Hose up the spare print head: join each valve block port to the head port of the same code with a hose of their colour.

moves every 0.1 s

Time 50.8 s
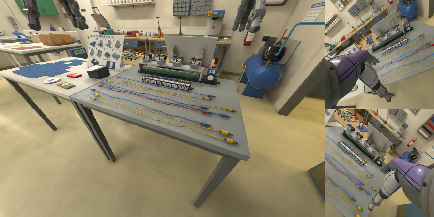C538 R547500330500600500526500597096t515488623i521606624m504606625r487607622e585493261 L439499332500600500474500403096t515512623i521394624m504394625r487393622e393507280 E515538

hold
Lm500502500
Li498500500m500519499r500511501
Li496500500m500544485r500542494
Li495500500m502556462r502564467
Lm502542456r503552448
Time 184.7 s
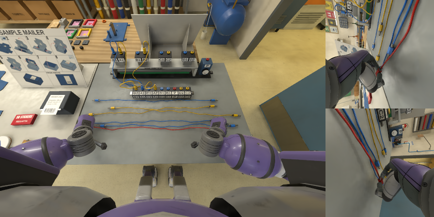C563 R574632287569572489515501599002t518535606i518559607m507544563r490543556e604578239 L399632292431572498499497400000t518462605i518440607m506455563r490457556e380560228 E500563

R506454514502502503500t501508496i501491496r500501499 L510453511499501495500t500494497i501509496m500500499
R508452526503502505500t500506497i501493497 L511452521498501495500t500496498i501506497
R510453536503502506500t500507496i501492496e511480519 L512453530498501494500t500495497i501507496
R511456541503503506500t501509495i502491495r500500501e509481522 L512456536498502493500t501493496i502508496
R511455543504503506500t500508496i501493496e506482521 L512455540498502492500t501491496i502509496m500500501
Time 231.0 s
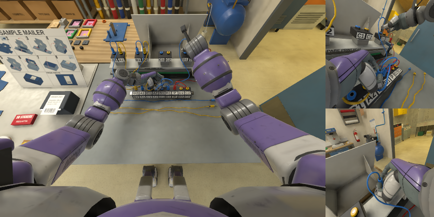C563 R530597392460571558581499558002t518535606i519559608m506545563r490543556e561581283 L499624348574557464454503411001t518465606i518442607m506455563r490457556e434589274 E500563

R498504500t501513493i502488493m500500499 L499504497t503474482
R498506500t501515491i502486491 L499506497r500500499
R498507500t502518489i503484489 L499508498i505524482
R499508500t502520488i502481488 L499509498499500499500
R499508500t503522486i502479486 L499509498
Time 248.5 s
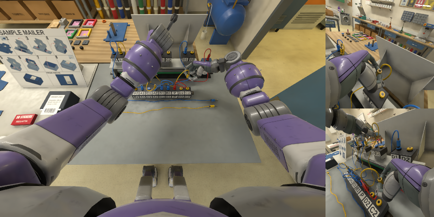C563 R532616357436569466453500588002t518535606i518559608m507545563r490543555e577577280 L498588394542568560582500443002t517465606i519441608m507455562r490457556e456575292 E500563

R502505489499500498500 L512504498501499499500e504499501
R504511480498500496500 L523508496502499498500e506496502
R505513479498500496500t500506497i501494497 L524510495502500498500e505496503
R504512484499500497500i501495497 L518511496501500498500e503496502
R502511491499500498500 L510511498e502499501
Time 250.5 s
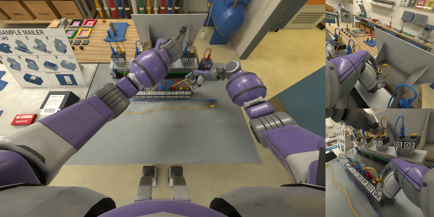C563 R534623348440572464453505588001t518536606i519558607m507545563r490543555e582581272 L508596392544565562582499443002t518465606i519441607m507455562r490457556e458573293 E500563

R501498499t500505498i500494497
R501503500t500504498i500495497
R501506500
R500505500
Rt500505498i501494497
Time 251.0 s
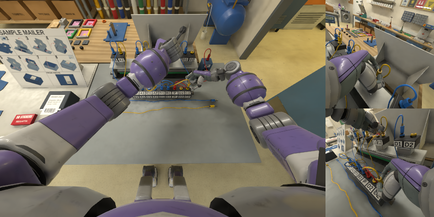C563 R535624348440572464453505588002t518535606i518558607m507545563r490543555e582581272 L508596392544565562582499443002t518465606i519441607m507455562r490457556e458573293 E500563

Rt500507498i501493497
Rt500508497i502492496
Rt500509496i502491495
Rt500510495i502490494
Rt500511495i502489494
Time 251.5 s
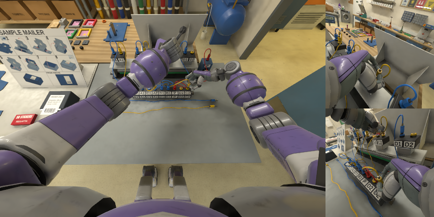C563 R535625348440572464453505588001t518535606i519558607m507545563r490543555e582581272 L508596392544565562582499443002t518465606i519441607m507455562r490457556e458573293 E500563

hold
R500501500
R499498500
R498495500
R496496501t501507497i498492495
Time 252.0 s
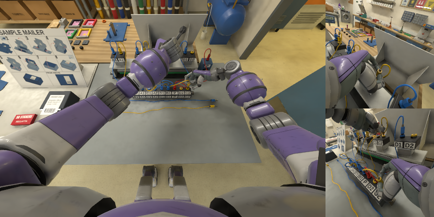C563 R534623348440572464453505588001t517536606i522558607m507545563r490543555e582581272 L508596392544565562582499443002t518465606i519441607m507455562r490457556e458573293 E500563

R495499501t501504499i498495497
R496504501
R498507500
R500506500
hold
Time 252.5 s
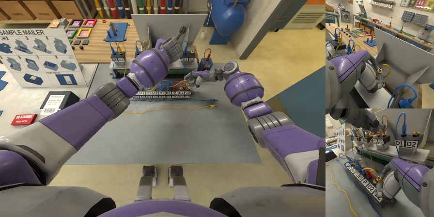C563 R533625348440572464453505588002t518535607i519558607m507545563r490543555e581582273 L508596392544565562582499443002t518465606i519441607m507455562r490457556e458573293 E500563

Rt500505497
Rt501507497i501493496
Rt501508496i501492495
R500501500t500509496i501491495
Rt501510495i502490494
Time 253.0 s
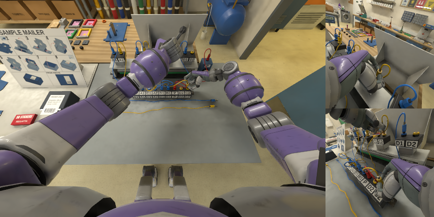C563 R533625348440572464453505588002t518535606i518558607m507545563r490543555e581582273 L508596392544565562582499443002t518465606i519441607m507455562r490457556e458573293 E500563

Rt500512495i502489494
Rt501514493i503487492r500500501 L500501500t500493496i500506497
R500501500t502521487i504481486 L501502500t501489494i502510495m500500501r500500501
R501503499t503524484i505477483 L502503500t501487493i502511494
R501504499t503524484 L502504500t501486492i502513493
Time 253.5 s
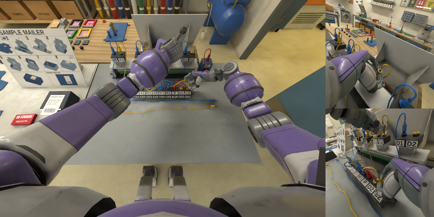C563 R533626349440572464453505588000t519536606i519559607m507545563r490543556e581582273 L509596392544565562582499443002t518465606i519441607m507455563r490457556e458573293 E500563

R501506498t503524484 L502506499t502483491i502515491
R501507498i505476482 L502508499t503481489i504517490m500500499r500500499
R502508498t502523485 L501509500t503479487i505520487
R502509499 L501509500t502477485i505522484
R502510498t502523484i505476483 L501508500t501477485i506524482
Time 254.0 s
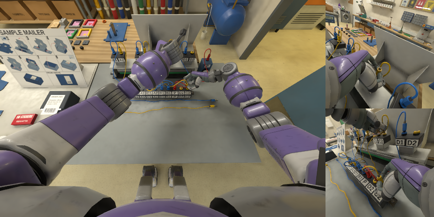C563 R533627349440572464453504588000t520538604i519559607m507545563r490543556e580582273 L509598393544565563582499443000t520462605i518441608m507455562r490457555e459573293 E500563

hold
hold
Lt501478486
L500505499
L501505499
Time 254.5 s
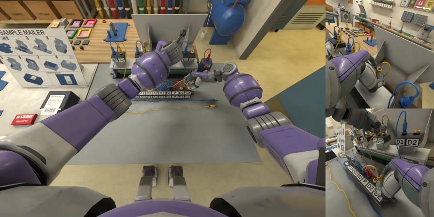C563 R533627349440572464453504588000t521538604i519559606m507545563r490543556e580582273 L509598393544565562582499443000t520462605i518441608m507455562r490457555e459573293 E500563

R505507497 L502506499
R507506495 L503507499e499498502
R505507496 L502508500t500479486i506525481e497496503
R503509497 L501508502e498496503
R503509499 L499508501e498499501
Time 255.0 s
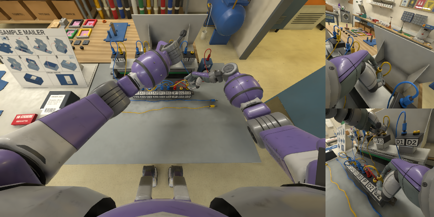C563 R533627349440572465453504588000t521538604i519559606m507545563r490543556e581582273 L510599393544565562582499443000t520462604i518441607m507455562r490457555e458572294 E500563

R504509500 L498507500t502478485i506524483
R505508499 L498507498
R506508498 L499507497
R505509497 L500508498
R504509496 L501508500
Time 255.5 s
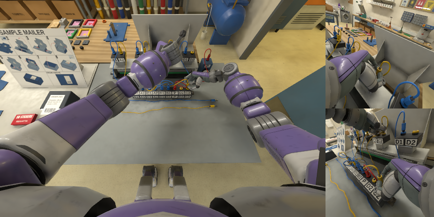C563 R534627349440572465453504588000t522538604i519559606m507545563r490543556e581582273 L509599393544564563582499443000t521462604i518441607m507455562r490457555e458572294 E500563

hold
hold
R503505497
R503501497
R503501497
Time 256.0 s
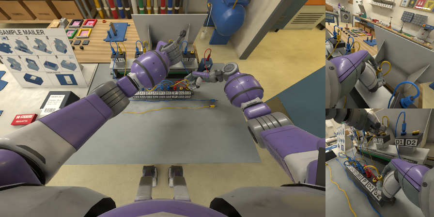C563 R534626348440572464453505588000t520538604i519559607m507545563r490543556e581582273 L509599393544565562582499443000t521462604i518441607m507455562r490457555e458572294 E500563

hold
hold
R505503498
R506504498
R505506498
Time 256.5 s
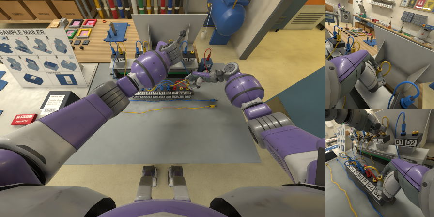C563 R534626348440571464453504588000t520538605i519559607m507545563r490543556e581582272 L509599393544565562582499443000t521462604i518441607m507455562r490457555e458572294 E500563

R504507498
R504509498
R505510498
hold
hold
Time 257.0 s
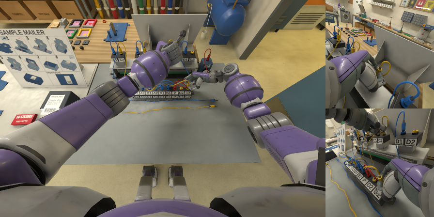C563 R534627348440572464453504588000t520538604i519559607m507545563r490543556e581582273 L509599393544565563582499443000t521462604i518441607m507455562r490457555e458572294 E500563

R505507497
R505506496
R504507497
R502508498
R503508499
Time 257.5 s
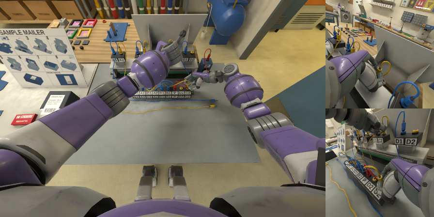C563 R534627348440572465453504588000t519538604i519559607m507545563r490543556e581582273 L509599393544565563582499443000t521462604i518441607m507455562r490457555e458572294 E500563

R504508500
R505508500
R506508499
R505508498
R504508498
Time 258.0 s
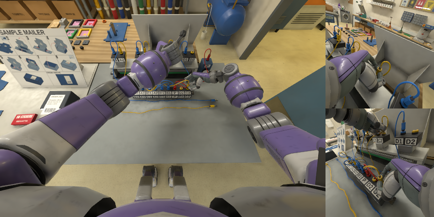C563 R534627348440571464453504588000t520538604i519559607m507545563r490543556e581582273 L509599393544565563582499443000t521462604i518441607m507455562r490457555e458572294 E500563

hold
hold
R504504498
R504501498
R504501498
hold
